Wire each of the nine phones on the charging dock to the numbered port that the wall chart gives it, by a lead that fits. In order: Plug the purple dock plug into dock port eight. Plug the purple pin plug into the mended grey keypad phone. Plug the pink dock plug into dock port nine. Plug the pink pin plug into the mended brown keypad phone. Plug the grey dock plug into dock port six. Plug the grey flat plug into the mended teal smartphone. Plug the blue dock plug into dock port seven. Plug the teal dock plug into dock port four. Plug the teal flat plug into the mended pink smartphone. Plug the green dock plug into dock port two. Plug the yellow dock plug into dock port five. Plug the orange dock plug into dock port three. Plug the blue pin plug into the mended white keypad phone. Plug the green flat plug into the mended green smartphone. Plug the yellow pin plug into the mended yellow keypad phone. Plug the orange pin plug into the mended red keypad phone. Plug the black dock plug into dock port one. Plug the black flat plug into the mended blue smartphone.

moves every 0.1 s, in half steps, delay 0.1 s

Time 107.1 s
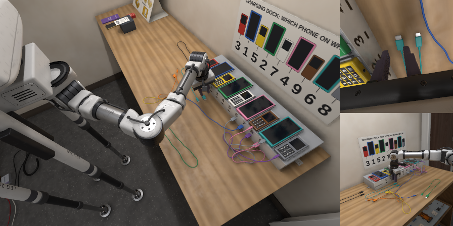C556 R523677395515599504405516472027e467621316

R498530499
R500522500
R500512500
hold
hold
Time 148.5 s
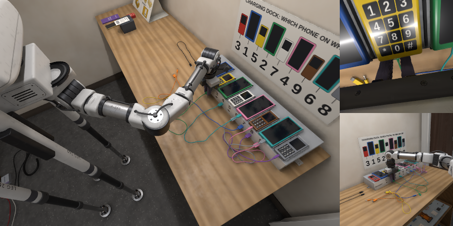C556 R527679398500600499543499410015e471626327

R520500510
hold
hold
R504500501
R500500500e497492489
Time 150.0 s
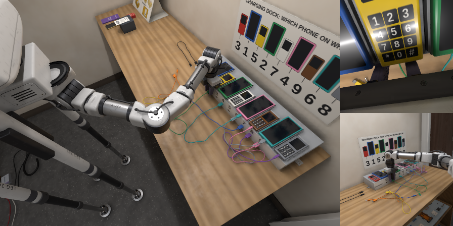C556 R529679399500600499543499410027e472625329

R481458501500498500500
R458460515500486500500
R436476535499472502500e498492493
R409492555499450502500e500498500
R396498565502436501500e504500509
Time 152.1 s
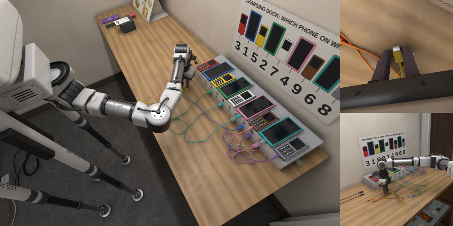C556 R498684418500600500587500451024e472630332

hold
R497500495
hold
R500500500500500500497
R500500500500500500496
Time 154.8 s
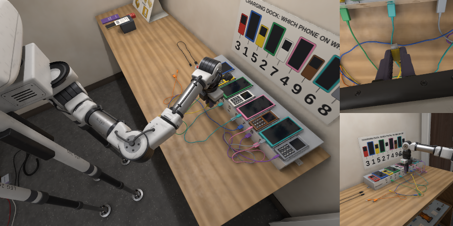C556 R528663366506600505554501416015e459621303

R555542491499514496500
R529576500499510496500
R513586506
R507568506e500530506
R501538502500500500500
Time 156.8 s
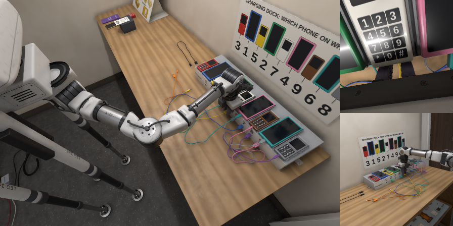C556 R546679365507600503543499410015e466626315

hold
R500502500
hold
hold
R500502500500500500512
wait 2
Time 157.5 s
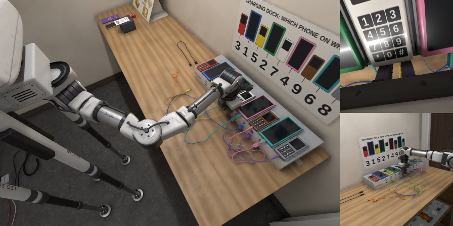C556 R546679365509600503543499410015e465626314

hold
hold
hold
R496486499
R490462499
R475454514500496500500e496476486
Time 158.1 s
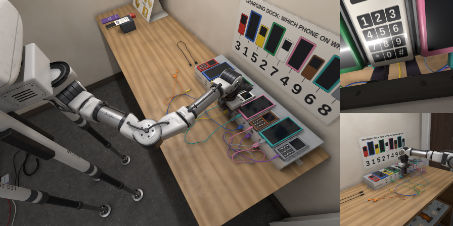C556 R546679365509600503543499410027e465626314

R457466542499490502500e496480491
R436486571499476502500e502494501
R420496596499454504500e505502510
R412500610499438504500e509508519
R409500613497428503500e516506532
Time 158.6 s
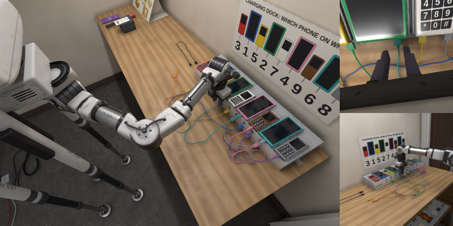C556 R533672378507600504558499419027e465623313

R407500613497424503500e520500539
R407500611497424503500e523496548
R409500611497424503500e526496560
R409500611495424503500e527496570
R409500611496424501500e527494579
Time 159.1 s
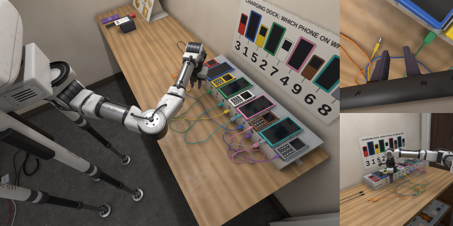C556 R510672406502600504596499471027e470623323

R409500611496424501500e524492582
R413502606496432501500e520494587
R419506599498448501500e515498584
R438516578500468500500
R463530548500484500500
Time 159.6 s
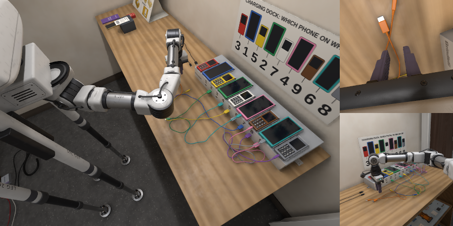C556 R486673436500600500594500534027e476622348

R484530520500494500500
R494518505
hold
hold
R502500501
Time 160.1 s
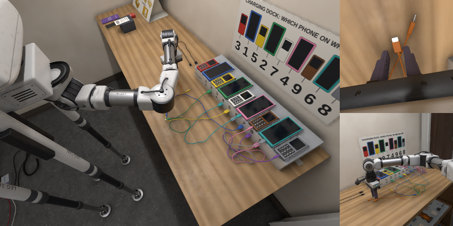C556 R483677440500600500592500538027e476624350

R502506501500500500497
R501516498500498500500
R499526498
R501530498
R500526500
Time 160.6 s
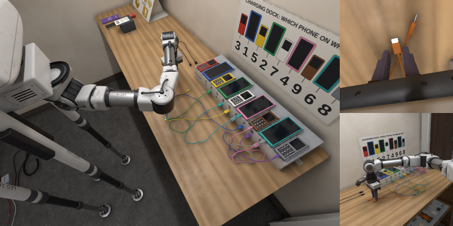C556 R483680440500600500592500539024e476626350

R500516500
R500508500
R500502500
hold
R500502500500500500497
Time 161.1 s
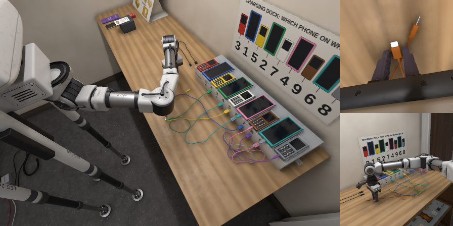C556 R483684440500600500592500539024e475628350

hold
R500502500500500500496
hold
hold
R500500500500500500497
hold
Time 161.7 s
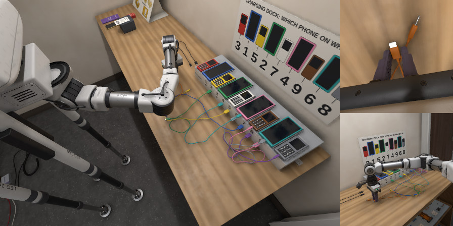C556 R483684440500600500592500539020e475628350

R500502500500500500497
hold
hold
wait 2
R500474500499502502492e503480503
R502446494499504502492
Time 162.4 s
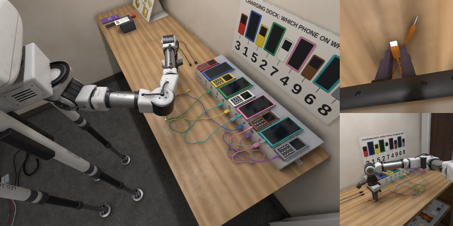C556 R483684440500600500592499539016e475628350

R508432471500514500492
R515444442500528500500
R527462406502552501500e486490411
R535478381502574501500e475496385
R543490367502588501500e463504375
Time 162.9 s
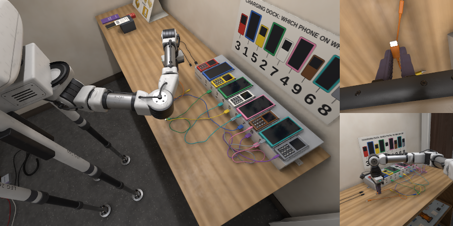C556 R486671429500600501598500519015e475622339

R551494367502592501500e458510388
R566496373502594501500e457508404
R582500384502592501500e462504424
R601506402501592498500e475502455
R615514421501586498500e490506485
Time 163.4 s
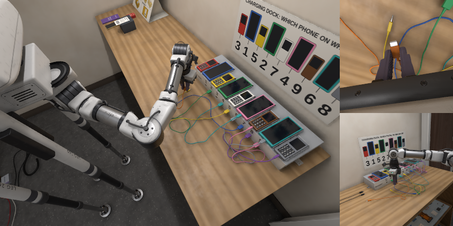C556 R501669397502600503582500443015e465624313

R618524447501566498500e507504512
R609534469501544498500
R583538493499522498500
R554536509
R528522512
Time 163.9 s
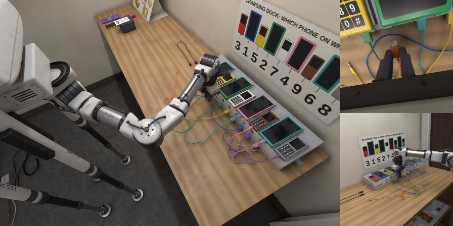C556 R527676384503600502542500409015e466626315

hold
R501500502501498498500
hold
hold
R503502503
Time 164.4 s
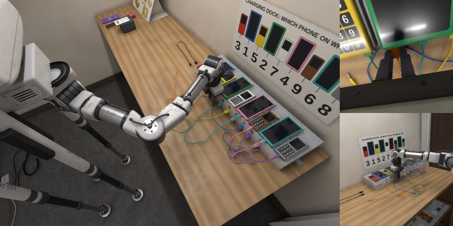C556 R531678385504600502543500410015e467627318

R508502507501500498500
R512500508
R516500509
R518500509
R520500510
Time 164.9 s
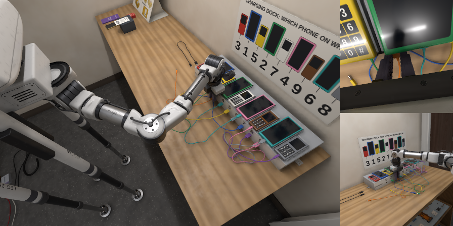C556 R533679386505600502543500410015e468627320

R518500509
R511500505
R504502501
R500502500
hold
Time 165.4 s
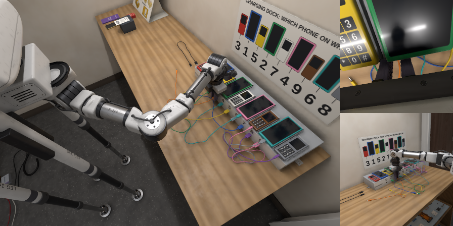C556 R534679387504600501543500410015e469626322

R500500500
hold
hold
R500500500500500500512
hold
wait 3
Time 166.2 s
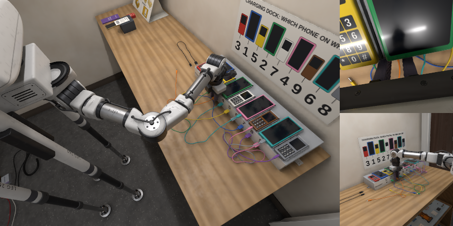C556 R534679387505600502543499410026e468627321

hold
R494488498e496488491
R483464493500498500500
R464456487500482500500
R442470483500452500500
R433490480499426502492e473496449
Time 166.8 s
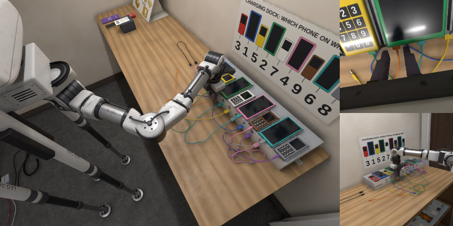C556 R530673386505600502547499412027e467624318

R439498482499410502500e475496455
R448498485498404501500e479496465
R453500489498402501500e481502472
R453500489498402501500e483500474
R454502487498404501500e483496474
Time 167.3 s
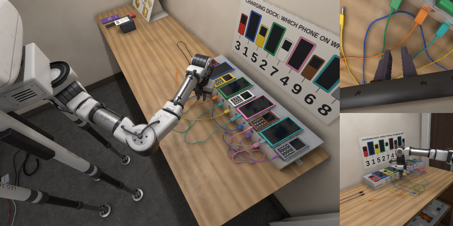C556 R516671382502600504595499468019e461623307

R454500487498404501500e483494474
R454500487498402501500e484494477
R454500485498402499500e482498476
R454500487498402499500e482494476
R454500487498404499500
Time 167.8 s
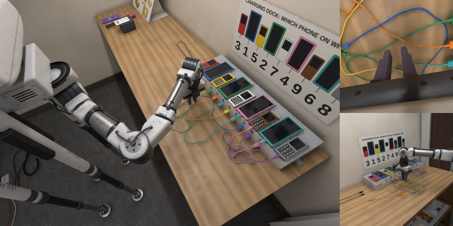C556 R504672378499600503586499551019e457622301

R454500487498404499500
R454500485500402500500e479498477
R456500487501402498500e479492477
R456500487501402498500
R454500487499404498500
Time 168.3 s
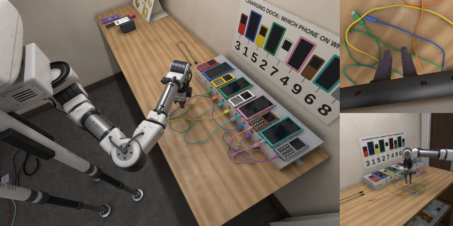C556 R493672375499600501518499598019e452621295

R452502486499404498500
R446506484501402498500e469500472
R450516485500416500500e472500475
R462530489500444500500
R477532493499470502500
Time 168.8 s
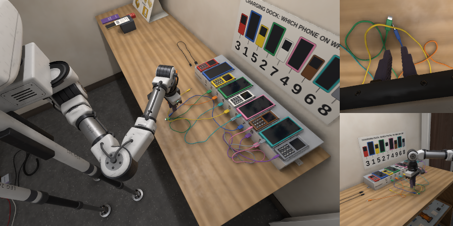C556 R480673371500600500439500579019e445621288

hold
R498504499500496500500
hold
hold
R508512509500504500496
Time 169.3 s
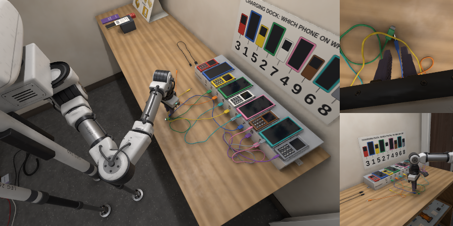C556 R477677370500600500429500570019e443623287

R514524517
R512532516500504500500
R506532508
R501524502
R498512499
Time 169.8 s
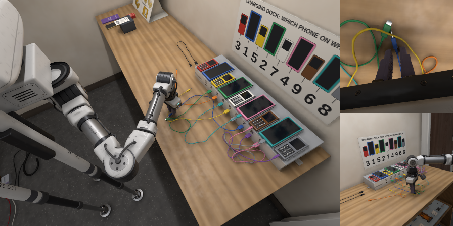C556 R479683373500600500431500572015e445626289

R492504491
R487502486
R489500488
hold
hold
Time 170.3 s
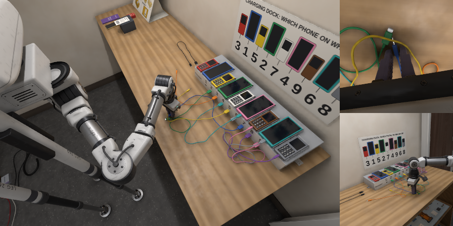C556 R477685371500600500431500572015e443627287

R500500500500500500485
hold
hold
hold
hold
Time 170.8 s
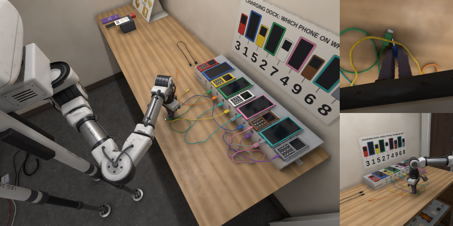C556 R477685371500600500431500572007e443627287

hold
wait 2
R513490512
R523474521500502500500
R527448516500516500500
R525430501500536500500
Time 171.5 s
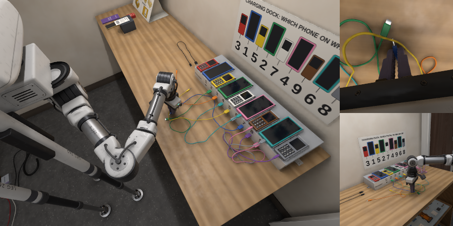C556 R481679374500600500433500575007e447625290

R534438491500564500500e511466505
R545460488500584500500e509476505
R550480485499594502500e508490507
R548488485502594501500e505498506
R548490487500594500500e510496509
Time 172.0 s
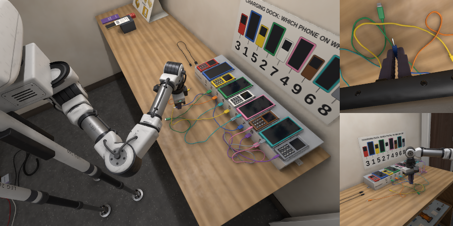C556 R490670371499600500489500599007e448621291

R548490487500596500500e510494509
R548492487500596500500e510498509
R548490487500596500500e510492509
R548490487500594500500
R548488487500594500500
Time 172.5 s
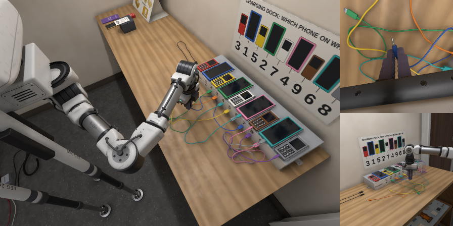C556 R502667368500600501567500574007e451620293

R548490487500596500500
R548490487498596499500e514490515
R548490487498596499500e514486515
R548490487500596500500e513492514
R546490486500596500500e514498517
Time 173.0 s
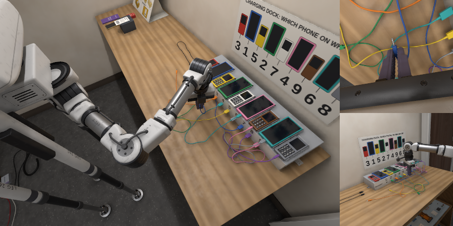C556 R514664364500600500600500499007e454618297

R548490487500594500500e514492517
R548490485498594499500e515492519
R552490486500594500500e517494522
R565498490501588498500e527496535
R578510496501576498500e533494545
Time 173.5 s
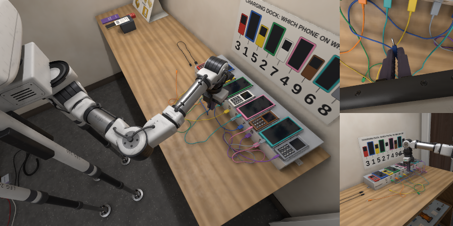C556 R527662361499600500567500425007e458616302

R571518506498546499500
R552524513498518499500
R528518512
R509508505501500498500
hold
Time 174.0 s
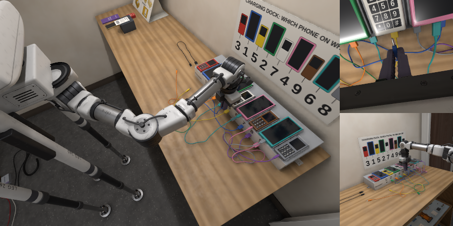C556 R540666362500600499543500410007e465617313

R501500498
hold
R502500501
R505500504
R513500506
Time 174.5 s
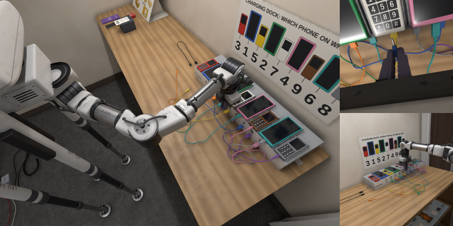C556 R540666362500600500543500410007e465617313

R516502509
R518500509
R522500511
R526500512
R520500510
